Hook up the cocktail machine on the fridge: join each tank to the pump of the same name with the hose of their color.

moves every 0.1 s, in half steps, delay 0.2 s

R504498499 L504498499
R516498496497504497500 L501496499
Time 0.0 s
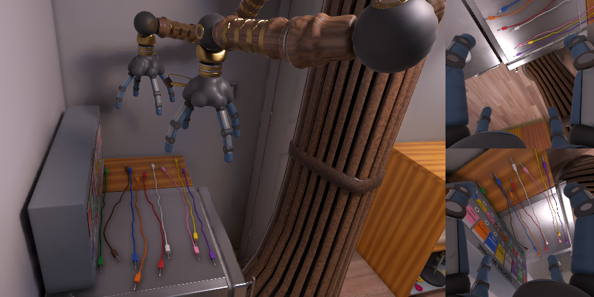C527 R438606546500600500558500419196t500390679i609500679m500609679r391500679e517546614 L499595450500600500442500581195t500610679i610500679m500390679r390500679e566509372

R536500494490510493500 L500492497500502500500
R551504487483516488500 L497486494500504497500
R557506479479520484500e541522488 L495480491502506496500
R557504473476522481500e528508501 L489472488500510494500
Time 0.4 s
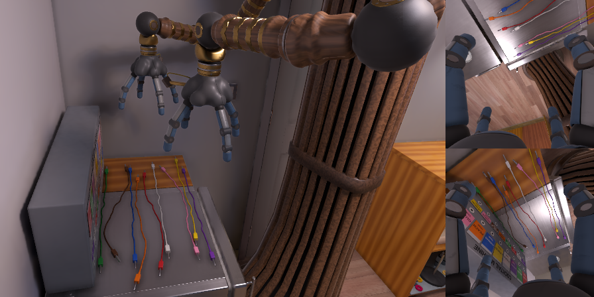C527 R443607545504600495553494416196t500390679i609500679m500609679r391500679e520547614 L498594450501600500443500582195t500610679i610500679m500390679r390500679e566508372

R556500472478522480500e530508499 L483466483500512494500
R553496472477522478500e537520484 L479462481500512492500
R550492466475522480500e539520483 L478458480500514492500
R549488464475522480500e527504502 L475452480500516492500
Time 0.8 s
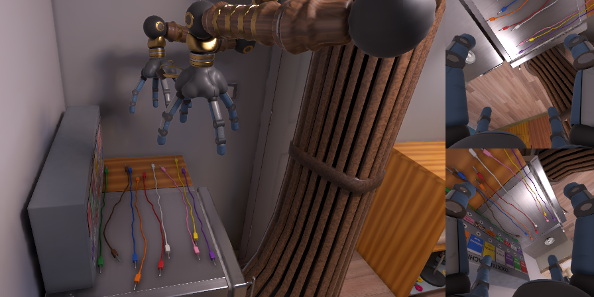C527 R455607538515596476536472411196t500390679i609500679m500609679r391500679e530550613 L495588447505600500449503586195t500610679i610500679m500390679r390500679e563504372

R548484466477522478500e527504502 L477448478499516490500
R546480467477522478500 L477446478499516487500
R545476466477520478500 L472446477499518487500
R543472464477520478500 L471446475499518490500
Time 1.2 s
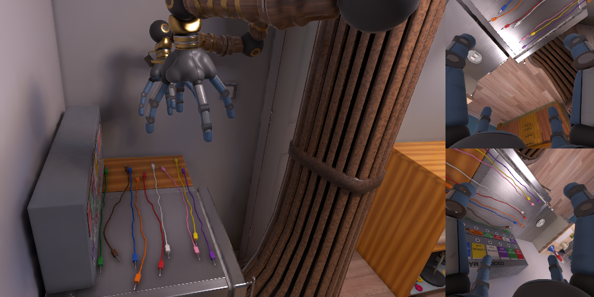C527 R466604530523586456514452414196t500390679i609500679m500609679r391500679e539553612 L489577442513599499461506592195t500610679i610500679m500390679r390500679e557495372

R542470466475520477500 L472446474496518490500
R538468467477520475500 L474446475496518490500
R536466468477518475500 L474446478497518489500
R536462468477518475500 L475450480496516490500
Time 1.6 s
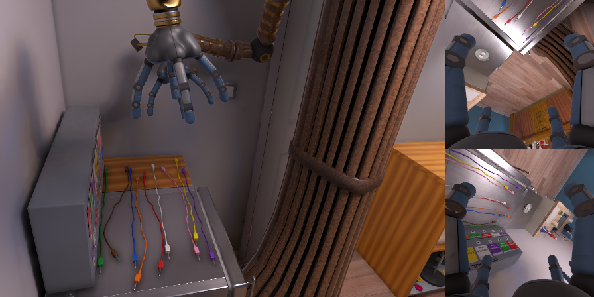C527 R473599522528574439494438422196t500390679i609500679m500609679r391500679e550557607 L483567437520598496473510596195t500610679i610500679m500390679r390500679e549485375

R535460473477518475500 L475452480496516490500e464440523
R533460474478516474500 L479456481497514491500e468440522
R532460475478516474500 L482460484497512494500e474450522
R532460478478516474500 L486466483496510496500e474448522
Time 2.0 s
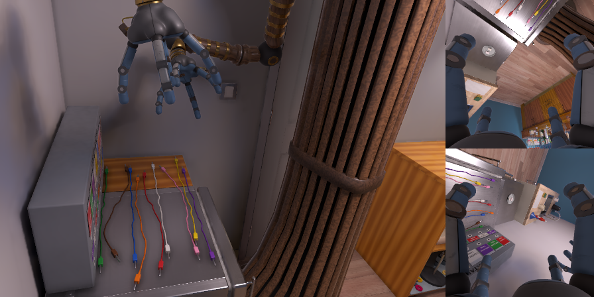C527 R481589514529554421468428439196t500390679i609500679m500609679r391500679e559559603 L476554432528595490489514598195t500610679i610500679m500390679r390500679e542475379

R530460480479516473500 L489472486496510496500e478458521
R529458481481516471500 L493478490497508497500e485478517
R529458484481516471500 L497486494499504499500
R527462485480514470500 L500492497
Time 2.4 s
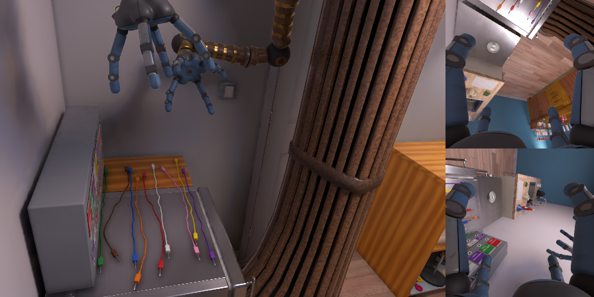C527 R487579509528535410446429456196t500390679i609500679m500609679r391500679e567559602 L472547429531594485498516599195t500610679i610500679m500390679r390500679e537464383

R527464488480514470500 L503496497500500500500
R526466489481514471500e540502487 L504498499
R524468491482514470500
R523468492484514468500
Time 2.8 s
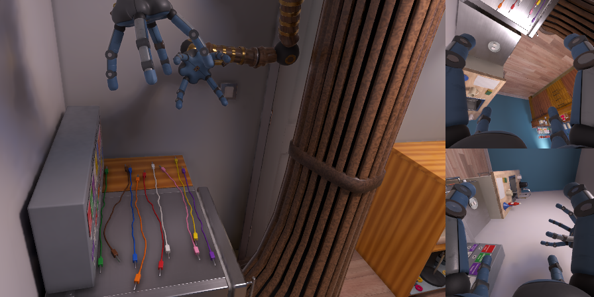C527 R492570505522515404426439473196t500390679i609500679m500609679r391500679e576557602 L471546428532594485499517599195t500610679i610500679m500390679r390500679e536462384

R523470495484512468500
R523476498484512468500
R521478496484512468500
R521480499485512467500
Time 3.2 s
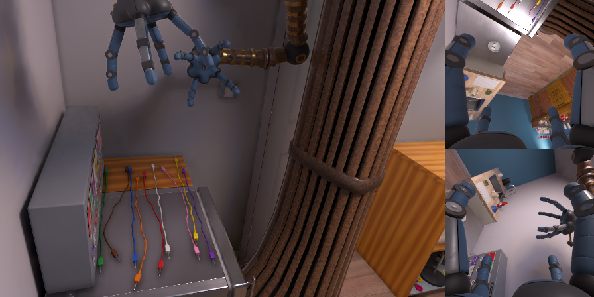C527 R496563504513499401410457488196t500390679i609500679m500609679r391500679e587555601 L471546428532594485499517599195t500610679i610500679m500390679r390500679e536462384

R521484499487512469500
R521486499487512469500
R520488501487512466500
R518492502488512467500
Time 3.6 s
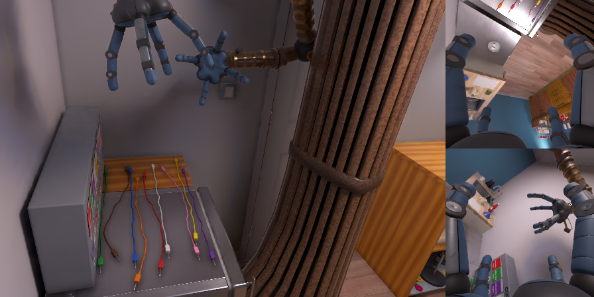C527 R500559503502486401402481501196t500390679i609500679m500609679r391500679e597550601 L471546428532594484499517599195t500610679i610500679m500390679r390500679e536462384

R518496502488512467500e540476504
R520498503490512466500
R521500505490512466500
R523504503490512466500
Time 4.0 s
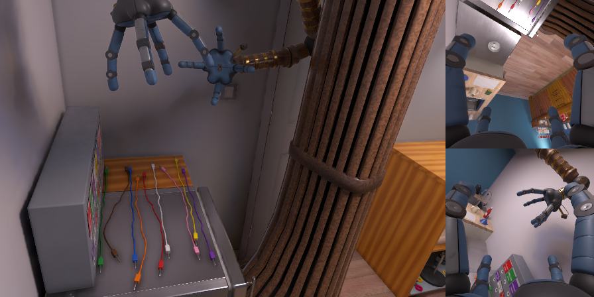C527 R503557504488479403401508511196t500390679i609500679m500609679r391500679e607545602 L471546428532594485499517599195t500610679i610500679m500390679r390500679e536462384

R524506502490510466500
R524508502490510466500
R524510502492510466500
R525512503492512466500
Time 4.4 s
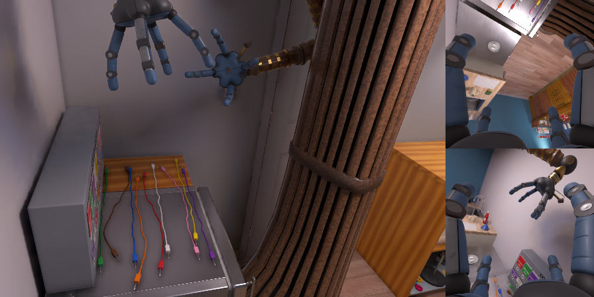C527 R506558505475476406407532517196t500390679i609500679m500609679r391500679e617538601 L471546428532594484499517599195t500610679i610500679m500390679r390500679e536462384

R528516504492512466500
R527516505492510469500
R524512502495506474500e522472506
R516508502496504484500e511482509
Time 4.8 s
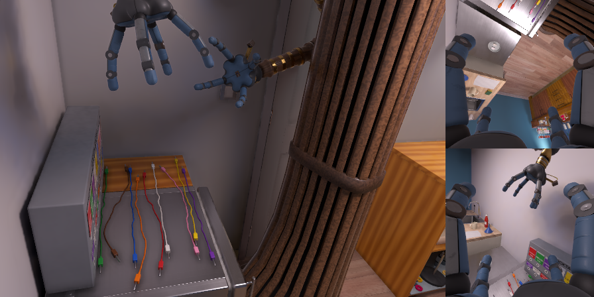C527 R510561506460479411421557522196t500390679i609500679m500609679r391500679e627530599 L471546428532594485499517599195t500610679i610500679m500390679r390500679e536462384

Re503496503
hold
hold
R503498500 L503498500
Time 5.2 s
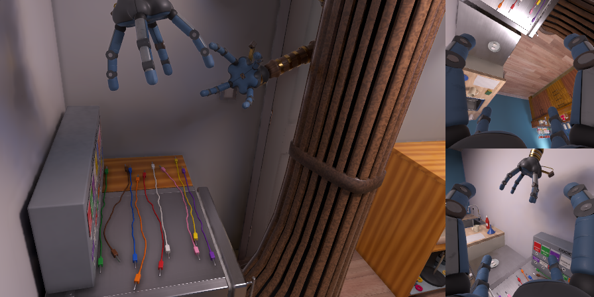C527 R513563506455482413430568522196t500390679i609500679m500609679r391500679e631526600 L472546428532594485499517599195t500610679i610500679m500390679r390500679e536463384

hold
R506498500
R508498500 L508496500
hold
hold
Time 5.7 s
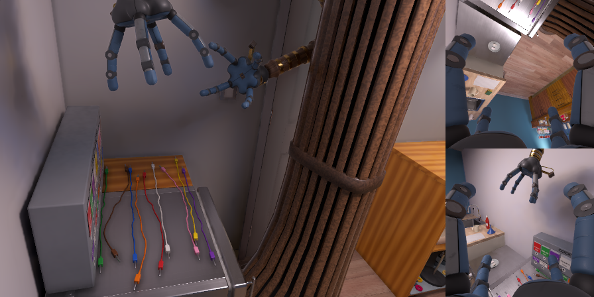C527 R513563506455482413430568522196t500390679i609500679m500609679r391500679e631526600 L471546428532594485499517599195t500610679i610500679m500390679r390500679e536463384

R503498500
hold
hold
B499497493
B498491481
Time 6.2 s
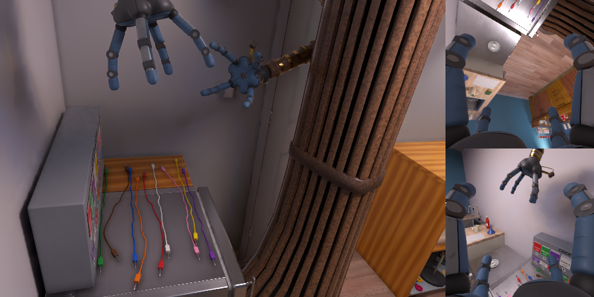C527 R514563506455482413430568522196t500390679i609500679m500609679r391500679e631525600 L472546428532594485499517599195t500610679i610500679m500390679r390500679e537462384

B496485467
B494479455
B493474444
B492470436
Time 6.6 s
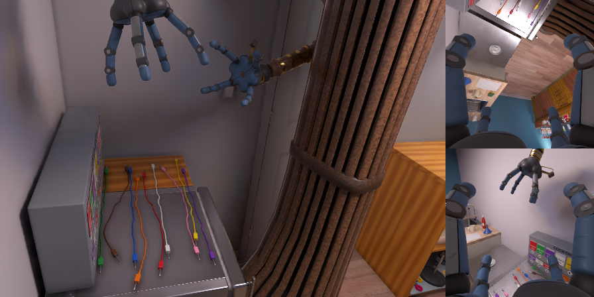C527 R513563513450482415431567527196t500390679i609500679m500609679r391500679e635525602 L467546437531594484504516599195t500610679i610500679m500390679r390500679e528462391

B490468431
B489467429
B490468429
B491471433
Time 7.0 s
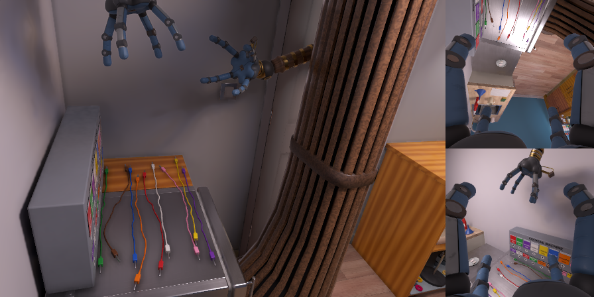C527 R509563545435482426438568539196t500390679i609500679m500609679r391500679e647525607 L450546480527594477523516596195t500610679i610500679m500390679r390500679e502462421

B492474440
R503498492501500499500 B493477449
B495482461
B497488474
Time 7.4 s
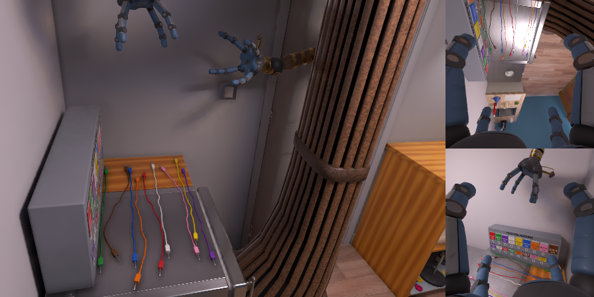C527 R514563578421482441447568551196t500390679i609500679m500609679r391500679e661525610 L442546527522593472542517589195t500610679i610500679m500390679r390500679e481462458

B499495488
hold
hold
hold
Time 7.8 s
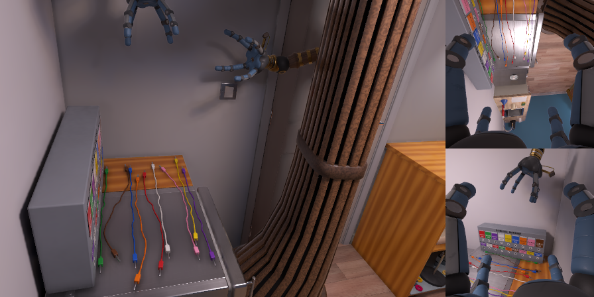C527 R518563592416483448452568555196t500390679i609500679m500609679r391500679e667525611 L442546547519593470550517585195t500610679i610500679m500390679r390500679e474462474

hold
hold
hold
hold
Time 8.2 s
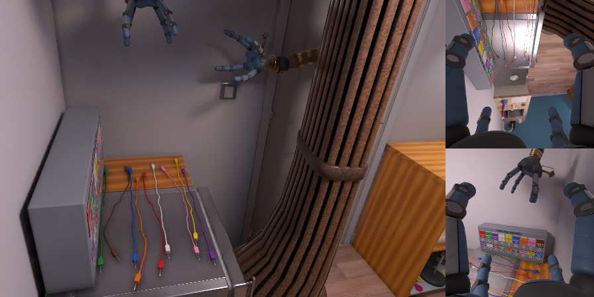C527 R517563589416483448452568556196t500390679i609500679m500609679r391500679e667525611 L442546544519594471550516585195t500610679i610500679m500390679r390500679e474462474

hold
hold
hold
R504502496 L504502496
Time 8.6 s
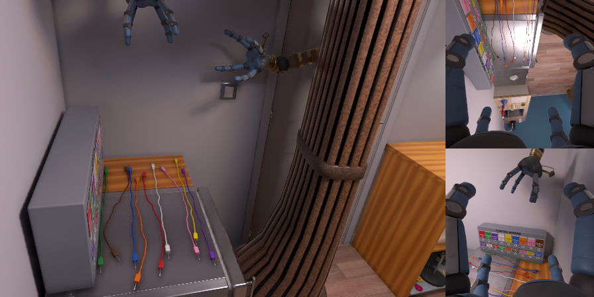C527 R518563591416483448452568555196t500390679i609500679m500609679r391500679e667525611 L442546546519594470550517585195t500610679i610500679m500390679r390500679e474462474

R504506499e499510501 L504506499e500508503
R503512500e499518501 L503512500e500516503
R503520500e499524501 L503518500e500522500
R503526500e499530501 L503524500e500528500
